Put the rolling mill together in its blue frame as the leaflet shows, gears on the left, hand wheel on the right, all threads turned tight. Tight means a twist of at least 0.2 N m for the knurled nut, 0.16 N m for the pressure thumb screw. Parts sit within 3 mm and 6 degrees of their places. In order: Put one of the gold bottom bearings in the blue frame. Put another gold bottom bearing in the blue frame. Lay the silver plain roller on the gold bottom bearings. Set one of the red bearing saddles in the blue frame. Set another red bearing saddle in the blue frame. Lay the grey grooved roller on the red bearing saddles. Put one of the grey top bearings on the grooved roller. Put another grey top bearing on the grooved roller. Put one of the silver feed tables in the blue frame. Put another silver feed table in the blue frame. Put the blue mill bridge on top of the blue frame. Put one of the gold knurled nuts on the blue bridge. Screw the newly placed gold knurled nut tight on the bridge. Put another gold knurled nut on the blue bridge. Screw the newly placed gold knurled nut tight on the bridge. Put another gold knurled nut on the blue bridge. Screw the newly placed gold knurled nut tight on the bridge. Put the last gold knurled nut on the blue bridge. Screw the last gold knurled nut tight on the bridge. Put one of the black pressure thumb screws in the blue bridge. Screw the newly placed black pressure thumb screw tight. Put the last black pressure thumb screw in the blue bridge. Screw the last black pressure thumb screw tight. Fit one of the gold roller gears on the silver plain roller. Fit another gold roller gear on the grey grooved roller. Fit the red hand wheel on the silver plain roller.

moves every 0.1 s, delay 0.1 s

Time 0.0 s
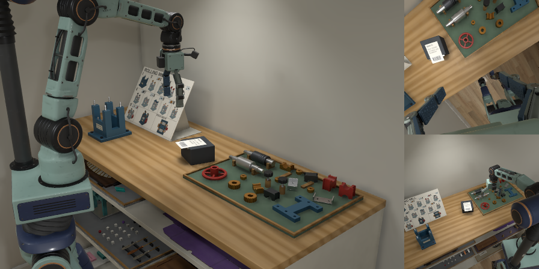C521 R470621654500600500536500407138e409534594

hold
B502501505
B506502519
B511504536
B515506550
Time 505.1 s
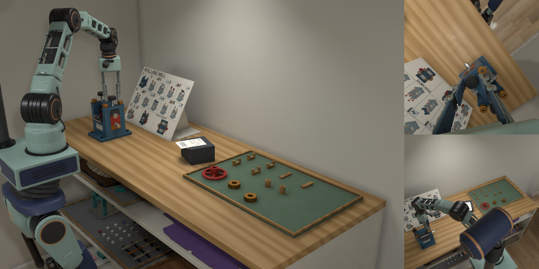C521 R392651776500600501403500477040e370555694

R500499500500496500500
R500500501500476500500
R500500501500456500500
R500500500500447500500e515500497
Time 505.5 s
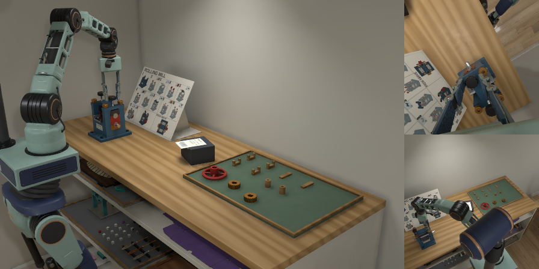C521 R392651776500600501416500445040e372556694

R500500500500445500500
R501500500500445500500
R500501500500445500500
R500501500500445500500
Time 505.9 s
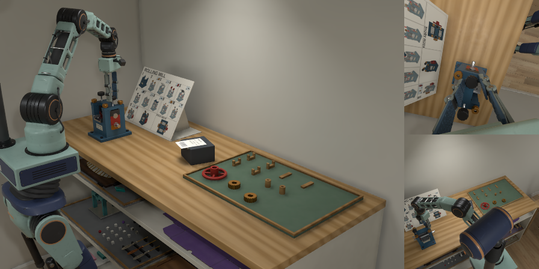C521 R392651776500600500485500401040e378556693

R500500500500445500500
R500500500500444500500
R500500500500445500500
R500500500500446500500
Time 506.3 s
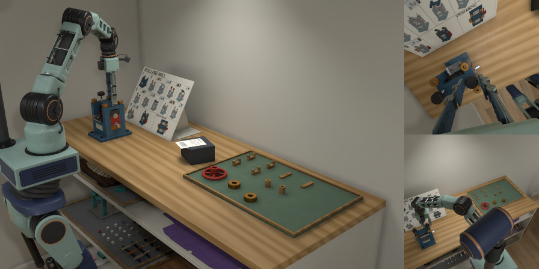C521 R392651776500600501564500423040e383557692

R499500500500445500500
R499500500500445500500
R500500500500445500500e516506498
R500500500500445500500
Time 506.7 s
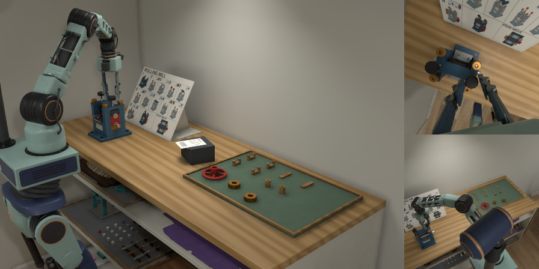C521 R392651776500600501600500496040e389558691

R500500500500445500500
R500500500500445500500
R500500500500445500500
R500500500500445500500
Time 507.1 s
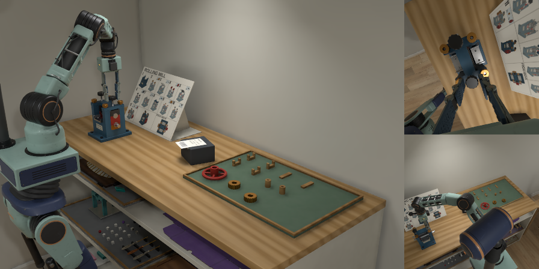C521 R392651776500600501570500571040e395561690

R500500500500445500500
R500501500500445500500
R500500500500445500500
R500500500500445500500e515510500
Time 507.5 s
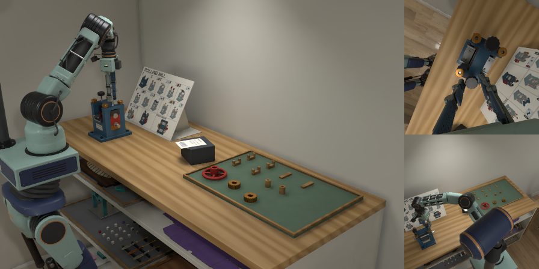C521 R392651776500600500493500600040e400564690

R499500500500445500500
R500501500500445500500
R500500500500449500485
R500500500500468500500
